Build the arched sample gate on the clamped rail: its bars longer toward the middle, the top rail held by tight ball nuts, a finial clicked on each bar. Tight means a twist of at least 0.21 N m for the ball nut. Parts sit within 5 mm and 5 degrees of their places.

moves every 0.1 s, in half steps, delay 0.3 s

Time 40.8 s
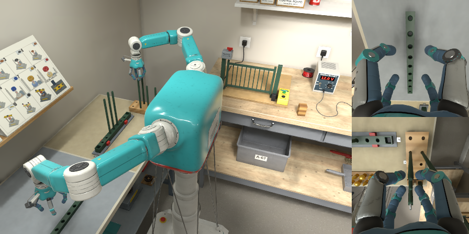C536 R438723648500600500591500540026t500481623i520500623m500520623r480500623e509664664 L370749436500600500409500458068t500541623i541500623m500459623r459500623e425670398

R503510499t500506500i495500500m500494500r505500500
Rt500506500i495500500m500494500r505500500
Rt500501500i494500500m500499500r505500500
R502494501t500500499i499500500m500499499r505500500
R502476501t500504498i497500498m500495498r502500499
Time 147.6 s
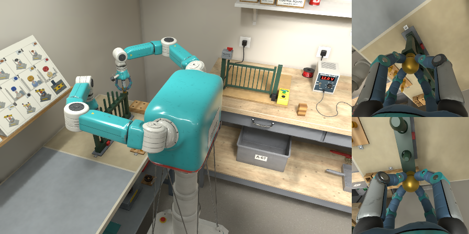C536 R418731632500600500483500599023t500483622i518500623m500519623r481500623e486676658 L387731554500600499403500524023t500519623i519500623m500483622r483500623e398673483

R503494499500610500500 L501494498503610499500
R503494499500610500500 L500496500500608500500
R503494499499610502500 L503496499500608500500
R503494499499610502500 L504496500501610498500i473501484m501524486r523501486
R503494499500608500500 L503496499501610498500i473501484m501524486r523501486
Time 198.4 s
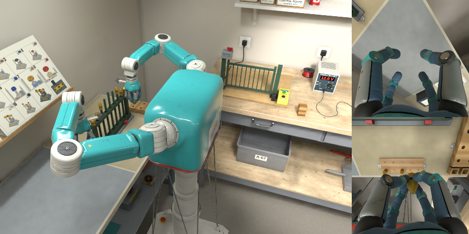C536 R434721592500600500591500541011t500490622i515500623m500514623r490500622e476666650 L396712488500600500596500471050t500532623i532500623m500468623r468500623e408665417

R413466534
R425484530
R445494522t500517489i475500484m500474482r521500486
R470498512t500515491i477500486m500475484r519500488
Ri478500487m500476485r518501489
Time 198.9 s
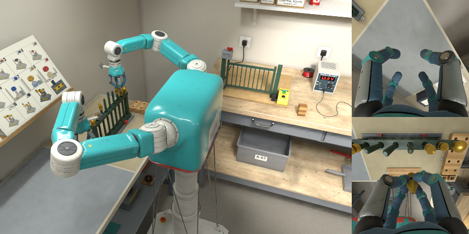C536 R415707599500600500591500541011t500490622i515500623m500514623r490500622e470662645 L396712488500600500596500471050t500532623i532500623m500468623r468500623e408665417

hold
hold
hold
hold
hold
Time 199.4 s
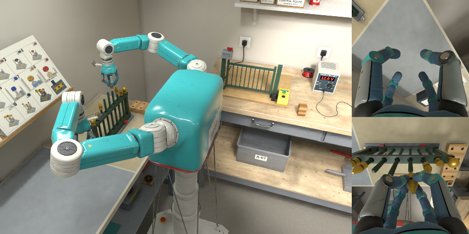C536 R407707603500600500591500541011t500490622i515500623m500514623r490500622e467663642 L396712488500600500596500471050t500532623i532500623m500468623r468500623e408665417

R504496500
Ri478501487r517501490
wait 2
R501512496t500522484i468501476m500467473r527501479
R500526496t500528477i461501465m500460462r535501468
R500532496m500460461
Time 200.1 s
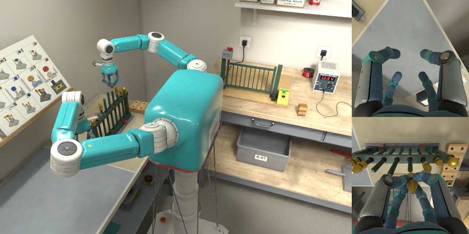C536 R407707603500600500591500541011t500490622i515500623m500514623r490500622e467663642 L396712488500600500596500471050t500532623i532500623m500468623r468500623e408665417

R501530498t500528477i461501465
R503528499i461501464m500460460
R503526499
R503524499
R502528501t500529475i460501461m500459457r536501466
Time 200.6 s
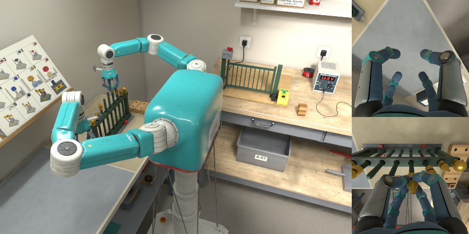C536 R407714602500600500591500541009t500491622i514500623m500514622r491500622e467666642 L396712488500600500596500471050t500532623i532500623m500468623r468500623e408665417

R501524503t500532471i457500454m500457454r540500454
R501516503t500534466i456500447m500456447r541500447
R501510503t500535464i455500444m500455444r542500444
R501504503
R502502501
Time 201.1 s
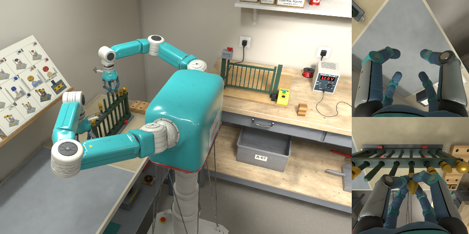C536 R407716602499600501591501541009t500491622i514500622m500513622r491500621e467668643 L397712488500600500596500471050t500532623i532500623m500468623r468500623e408665417

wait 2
Rt500521485i469500477m500469477r529500477
R502500501t500501500i499500500m500499500r501500500
Rt500499500i501500500m500501500r499500500
R502494501t500498500i502500500m500502500r498500500
R502474501t500497499i502500499m500502499r497500499
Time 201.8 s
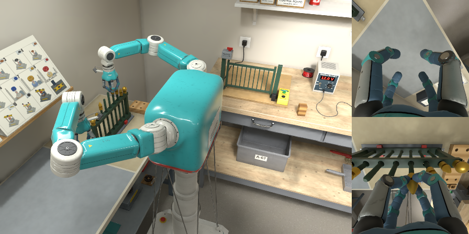C536 R407716602500600501591500541009t500491621i514500622m500513622r491500621e467667643 L396712488500600500596500471050t500532623i532500623m500468623r468500623e408665417

R503450499t500491500i507500500m500507500r491500500
R514444492t500482500i516500500m500516500r481500500
R530456483t500485501i516500500m500515500r484500501
R554482469i508500500m500508500r490500501
R574506457i501500501e523492517
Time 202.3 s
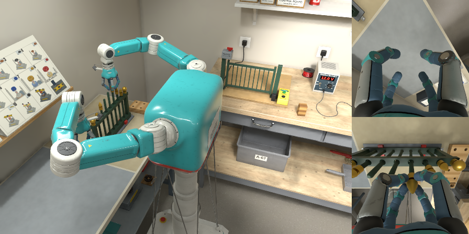C536 R407711602500600500591500541019t500485622i519500623m500518622r486500622e467665642 L396712488500600500596500471050t500532623i532500623m500468623r468500623e408665417

R581534453i498500500
R576554456
R565570462i499500500m500499501
R555582467
R550588468
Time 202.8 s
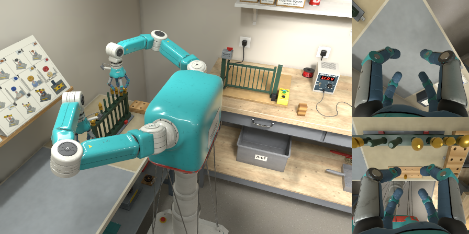C536 R422709593499600501591500541047t500470623i530500623m500530623r471500623e471662645 L396712488500600500596500471050t500532623i532500623m500468623r468500623e408666417

R550586468
R550588468
R550588469
R550588469
R550586469e485554488
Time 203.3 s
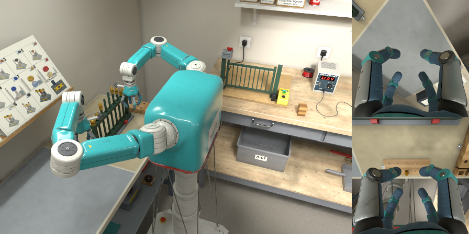C536 R437731584500600501591500541046t500470623i530500623m500530623r471500623e471672648 L396712488500600500596500471050t500532623i532500623m500468623r468500623e409666417

R550586469
R547584471
R536572479
R519556488
R508530495
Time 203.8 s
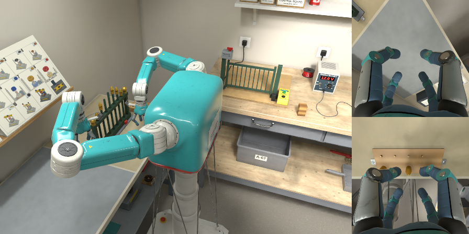C536 R451756576500600500591500541046t500470623i530500623m500529623r471500623e467688645 L396712488500600500596500471050t500532623i532500623m500468623r468500623e408666417

hold
hold
hold
hold
hold
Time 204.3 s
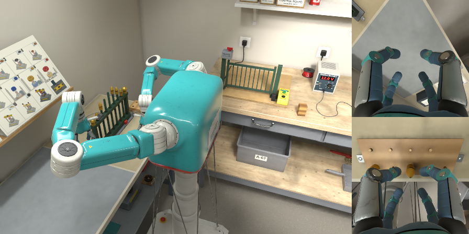C536 R456768573500600500591500541046t500470623i530500623m500529623r471500623e466698642 L396712488500600500596500471050t500532623i532500623m500468623r468500623e409666417

R499498502
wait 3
R501508498t500505500i495500500m500494500r504500500
R503522497
R503534497t500505500i495500500m500494500r504500500
R503538499t500505500i495500500m500494500r504500500
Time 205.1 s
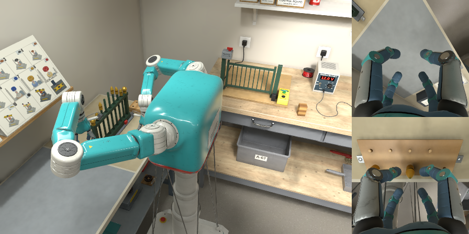C536 R455768573500600500591500541046t500470623i529500623m500529623r471500623e467698642 L396712488500600500596500471050t500532623i532500623m500468623r468500623e409666417

R500530500t500505500i495500500m500494500r504500500
R500522500t500505500i495500500m500494500r504500500
R503510499t500505500i495500500m500494499r504500500
Rt500505500i495500500m500494499r504500500
Rt500505500i495500500m500494500r505500500
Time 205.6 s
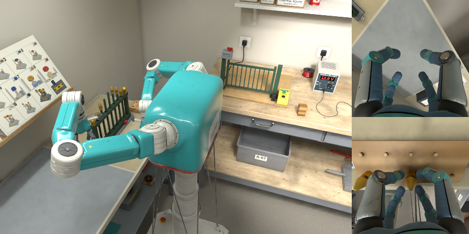C536 R456777573500600500591500540028t500479623i522500623m500520624r477500623e467704641 L396712488500600500596500471050t500532623i532500623m500468623r468500623e409666417

Rt500505500i494500500m500495500r505500500
Rt500505500i494500500m500495500r505500500
Rt500499500i499500499m500500499r505500500
Rm500500499r505500500
R500496500t500499499r505500500
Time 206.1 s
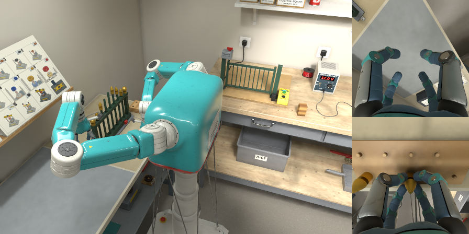C536 R456778572500600500591500541015t500485624i516500624m500514624r483500623e467705641 L396712488500600500596500471050t500532623i532500623m500468623r468500623e409666417

R500476500t500503499i497500499m500497499r502500499
R500454500t500511495i485500493m500486493r512500493e494466504
R503440499t500518490i474500484m500475484r523500484
R501430498t500522486i468500478m500470478r529500478
R487416500r527500479
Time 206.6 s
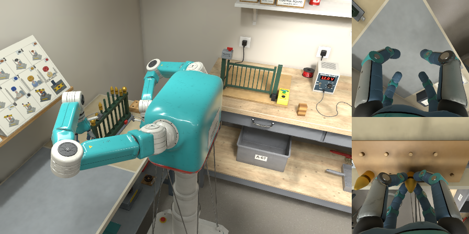C536 R456775573500600500591500541015t500485623i516500623m500513623r487500623e467703641 L396712488500600500596500471050t500532623i532500623m500468623r468500623e409666417

R473404503m500472479r527500480
R458404504
R445408505
R440410506
R440410506
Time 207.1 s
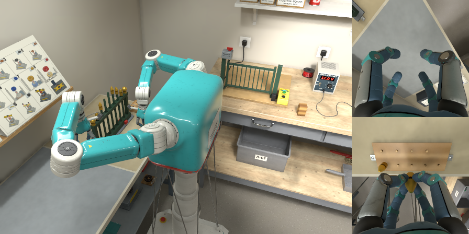C536 R452754573500600500591500541010t500487622i514500623m500511622r490500622e465690643 L396712488500600500596500471050t500532623i532500623m500468623r468500623e409665417

R440408506
R440410506e495444485
R440412506
R436410506
R431418508
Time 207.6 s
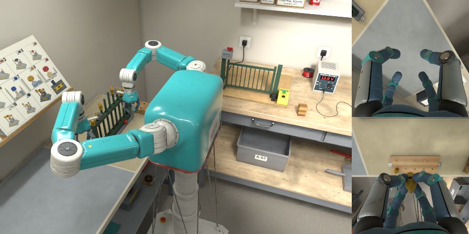C536 R435730575500600500591500541010t500487622i514500623m500511622r490500622e464674641 L396712488500600500596500471050t500532623i532500623m500468623r468500623e408665417

R424430516i470500478r526500481
R414450524
R410466529
R422482526
R443494521
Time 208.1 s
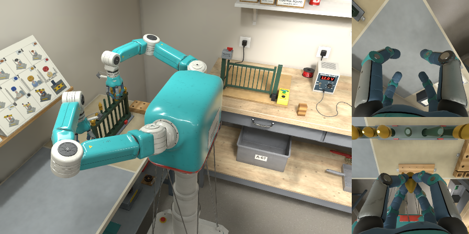C536 R415709578500600500591500541010t500487622i514500623m500511622r490500622e461663634 L396712488500600500596500471050t500532623i532500623m500468623r468500623e409666417

R470500512
hold
hold
hold
hold
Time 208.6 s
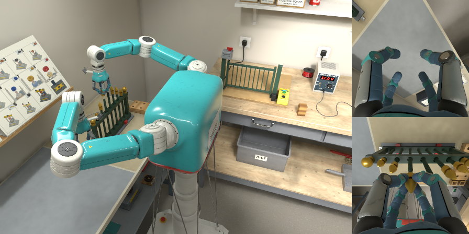C536 R399707583500600500591500541010t500487622i514500623m500511622r490500622e456663627 L396712488500600500596500471050t500532623i532500623m500468623r468500623e409666417

hold
hold
Rr525500482
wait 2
R505510498t500530476i460500460m500462462r536500466
R507524498t500536465i455500443m500457445r542500449
R505532498t500536463i455500441m500457443r542500447
R503530499t500536464
R503528499r542500448
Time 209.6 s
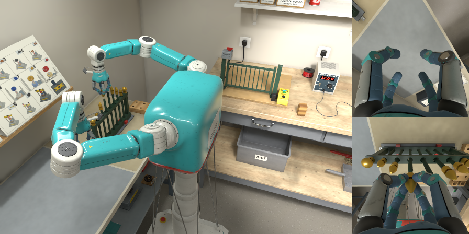C536 R400708583500600500591500541010t500487622i514500622m500511622r490500622e456663627 L396712488500600500596500471050t500532623i532500623m500468623r468500623e409666417

R503526499
R503524499
R503528499
R501522503t500535465i455500444r542500445
R501516503
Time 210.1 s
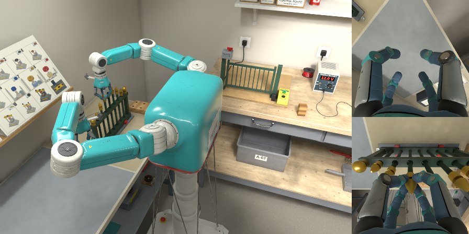C536 R400716583499600500591500541009t500488621i513500622m500510622r490500621e456667629 L396712488500600500596500471050t500532623i532500623m500468623r468500623e409666417

R499510502
R501504503
R502502501
hold
hold
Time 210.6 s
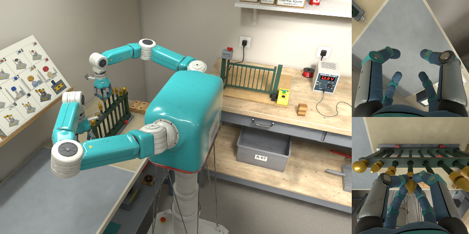C536 R400716583499600500591501541009t500488621i513500622m500510621r490500621e456667629 L396712488500600500596500471050t500532623i532500623m500468623r468500623e409666417

Rt500521485i469500477m500470476r529500477
R502500501t500499500i499500500m500499500r501500500
R502498501t500499500i501500500m500501500r499500500
R503494499t500498500i502500500m500502500r498500500
R503472499t500498499i502500499m500503499r497500499
R503450497t500492500i507500500m500510500r490500500
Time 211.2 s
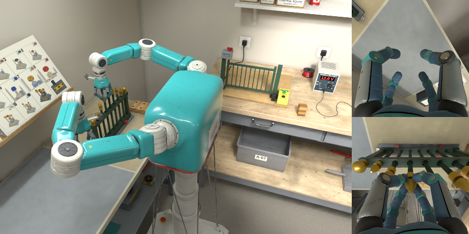C536 R400716583500600501591500541012t500486622i515500622m500511622r489500622e456667629 L396712488500600500596500471050t500532623i532500623m500468623r468500623e409666417

R514444492t500484500i515500500m500518500r482500500
R529458485t500487501m500514501r485500501
R552482470t500494501i508500501r491500501
R573508459
R579534453
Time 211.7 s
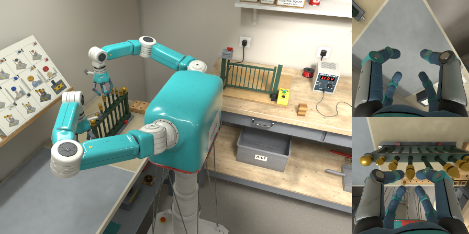C536 R402707582500600500591500541037t500473622i525500623m500524622r476500622e457663628 L396712488500600500596500471050t500532623i532500623m500468623r468500623e409666417

R574554455
R563572462
R556582465
R550586468
R549588467
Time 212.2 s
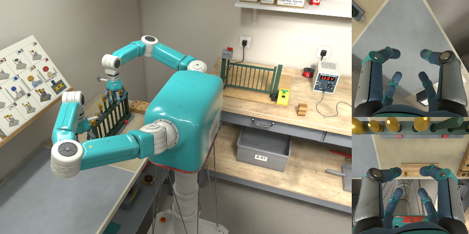C536 R420715571499600501591500541045t500471623i530500623m500529623r471500623e459664632 L396712488500600500596500471050t500532623i532500623m500468623r468500623e409666417

R549586467
R550586468
R550586469
R550588468
R550586469
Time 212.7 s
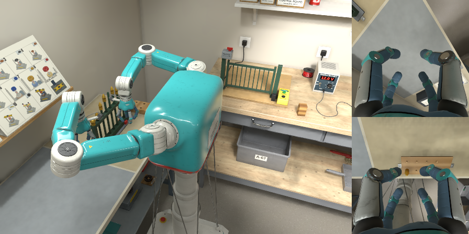C536 R434739562500600501591500541045t500471623i530500623m500529623r471500623e456676631 L396712488500600500596500471050t500532623i532500623m500468623r468500623e409666417

R547584471
R534572478
R519556488
R508530495
R503508499
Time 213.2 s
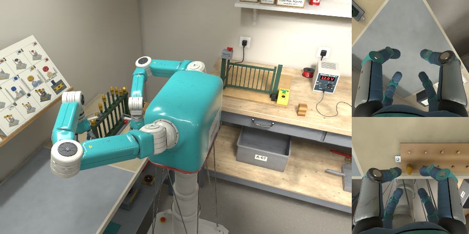C536 R447762554500600500591500541045t500471623i530500623m500529623r471500623e453692625 L396712488500600500596500471050t500532623i532500623m500468623r468500623e409666417

hold
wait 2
R502508501t500504500i495500500m500497501r503500501e500500500
R502522501t500505500i494500500m500496501r504500501
R501534498t500505500i494500500m500495500r505500500
R501538498t500505500i494500500m500494500r506500500
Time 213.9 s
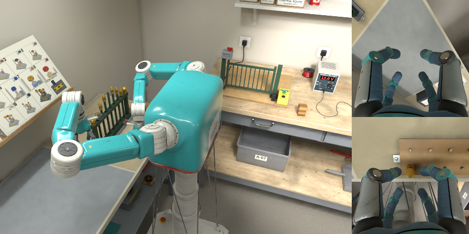C536 R448768553500600500591500541045t500471623i530500623m500529623r471500623e453697623 L396712488500600500596500471050t500532623i532500623m500468623r468500623e409666417

R502532501t500505500i494500500m500494500r506500500
R502520501t500505500i494500500m500494500r506500500
R501510498t500505500i494500500m500494500r506500500
R501502498t500505500i494500500m500494500r506500500
Rt500505500i494500500m500494500r506500500
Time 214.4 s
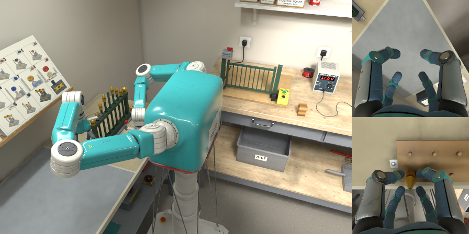C536 R448777553500600500591500540031t500478623i522500624m500523624r477500624e454702622 L396712488500600500596500471050t500532623i532500623m500468623r468500623e409666417

R502496501t500505500i494500500m500494500r506500500
Rt500505500i493500499m500494499r506500499
Rt500504498i492500496m500492496r508500496
Rt500512492i480500488m500480488r520500488
R500494500t500520487i471500479m500471479r529500479
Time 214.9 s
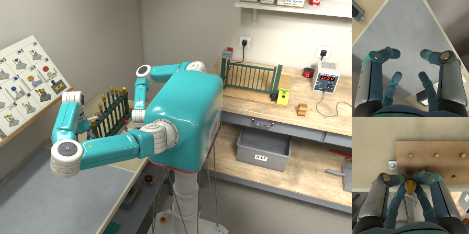C536 R448778553500600500591500541017t500485624i515500624m500515624r485500624e454703622 L396712488500600500596500471050t500532623i532500623m500468623r468500623e409666417

R500474500t500521486i469500477m500470478r531500477
R503454499i471500478m500472479r529500479
R503436499
R499424502t500519487
R491412514
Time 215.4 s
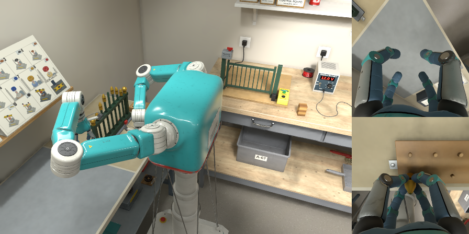C536 R448775553500600500591500541011t500488622i512500623m500512622r488500622e453700623 L396712488500600500596500471050t500532623i532500623m500468623r468500623e409666417

R479402527
R469400538
R464404546e521430540
R460406549
R460406549
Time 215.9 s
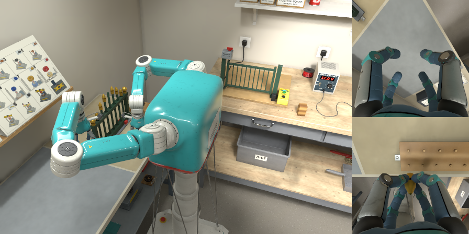C536 R445753557500600500591500541011t500488622i512500623m500512622r488500622e455685629 L396712488500600500596500471050t500532623i532500623m500468623r468500623e409666417

R460406551
R462406552
R462406550
R458408549
R451412552
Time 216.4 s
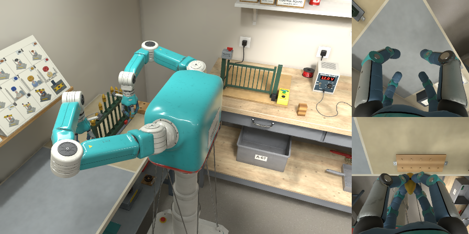C536 R434728571500600500591500541011t500488622i512500623m500512622r488500622e462669638 L396712488500600500596500471050t500532623i532500623m500468623r468500623e409666417

R442422553
R425440553
R415460550
R423480540
R441494527
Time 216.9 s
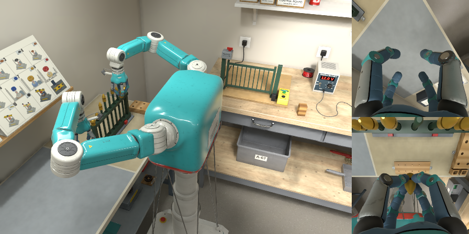C536 R421707584500600500591500541011t500488622i512500623m500512622r488500622e466661640 L396712488500600500596500471050t500532623i532500623m500468623r468500623e409666417

R469498514
R492498504
hold
hold
R501512498t500523483i467500472m500467473r533500472
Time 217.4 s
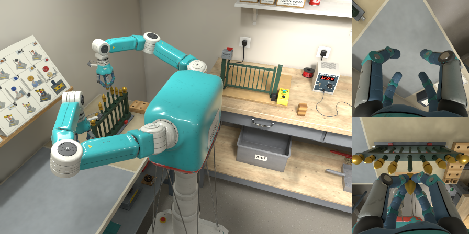C536 R404702593500600500591500541011t500488622i512500623m500512622r488500622e462661634 L396712488500600500596500471050t500532623i532500623m500468623r468500623e409666417

R501526498t500533469i458500450m500458451r543500450
R501530498t500535465i456500443m500457444r544500444
R503528499r544500444
R503528499m500457444
R502526501
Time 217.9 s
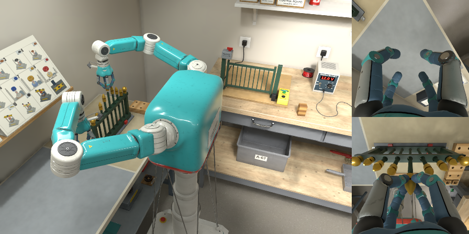C536 R403705593500600500591500541010t500489622i511500622m500512622r488500622e461662635 L396712488500600500596500471050t500532623i532500623m500468623r468500623e409666417

R503524499
R503528499
R501522503
R499516504
R499508502
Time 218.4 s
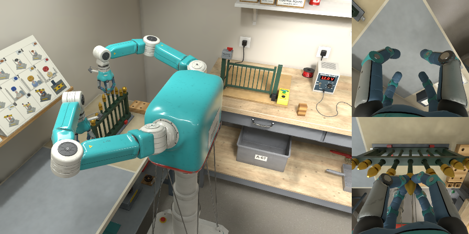C536 R404711592499600500591501541009t500489621i511500622m500512622r488500622e461665636 L396711488500600500596500471050t500532623i532500623m500468623r468500623e409665417

R500502500
R502502501
hold
hold
hold
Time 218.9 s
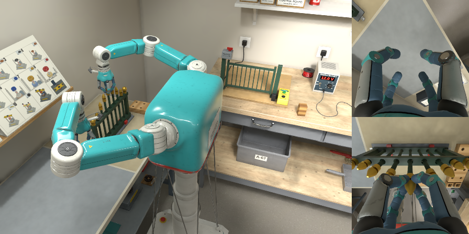C536 R403711593500600500591500541009t500489621i511500622m500512622r488500622e461665635 L396712488500600500596500471050t500532623i532500623m500468623r468500623e409666417

R500500500t500520486i470500477m500470477r530500477
Rt500501500i499500500m500499500r501500500
R503498499t500499500i501500500m500501500r499500500
R503494499t500498500i502500500m500502500r498500500
R503472499t500497499i503500499m500503499r497500499
R504446500t500492500i509500500m500508500r492500500
R524438498t500481500i520500500m500519500r481500500
R546444498t500476501i525500501m500525501r474500501
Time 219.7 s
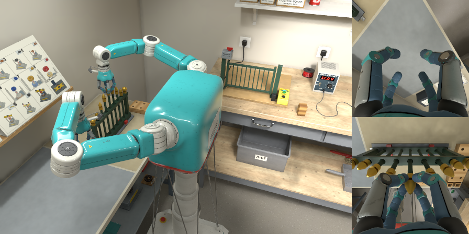C536 R404711593500600500591500541015t500486622i514500623m500514623r486500623e461665636 L396712488500600500596500471050t500532623i532500623m500468623r468500623e409666417

R573454497r480500501
R595462497
R604464496e557472542
R606466497
R606464495t500499500
